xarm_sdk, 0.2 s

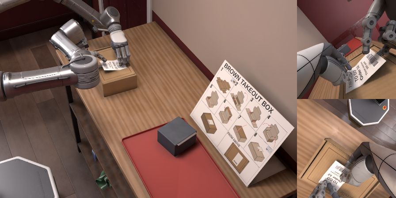R 622 38 118, 83 0 -55, -55 0 -83, 7, tips 16 35 134, 16 70 136, 7 46 79, -11 44 71. L 712 28 101, -1 -43 -90, 0 90 -43, 4, tips 17 -43 132, 25 -62 135, 7 -63 135, -11 -63 131. Base. Camera 267 -1413 1333, 27 66 -70, 92 -38 -1
right.set_servo_cartesian([622.3, 38.1, 117.6, -123.5, 0.0, -90.2])
right.set_gripper_position(55)
right.move_thumb(16.0, 35.2, 134.0)
right.move_index(16.5, 69.7, 135.7)
right.move_middle(7.0, 46.4, 79.4)
right.move_ring(-10.9, 43.7, 71.1)
left.set_servo_cartesian([711.6, 28.0, 100.6, -154.5, -0.6, 179.8])
left.set_gripper_position(31)
left.move_thumb(17.4, -42.6, 132.5)
left.move_index(24.7, -62.3, 135.2)
left.move_middle(6.6, -62.9, 135.2)
left.move_ring(-11.5, -63.5, 131.5)
base.move(0.0, 0.0, 0.0)

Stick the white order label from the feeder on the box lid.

right.set_servo_cartesian([596.5, 38.8, 114.5, -123.9, -0.1, -90.0])
right.set_gripper_position(46)
right.move_thumb(16.2, 35.7, 134.0)
right.move_index(16.5, 66.2, 134.7)
right.move_middle(6.9, 46.6, 80.1)
right.move_ring(-10.9, 43.8, 71.1)
left.set_servo_cartesian([714.0, 30.4, 91.3, -154.9, -0.2, 180.0])
left.set_gripper_position(313)
left.move_thumb(11.6, -8.7, 136.2)
left.move_index(24.7, -62.4, 135.2)
left.move_middle(6.6, -63.0, 135.3)
left.move_ring(-11.5, -64.0, 131.5)
base.move(-0.1, 0.0, 0.0)
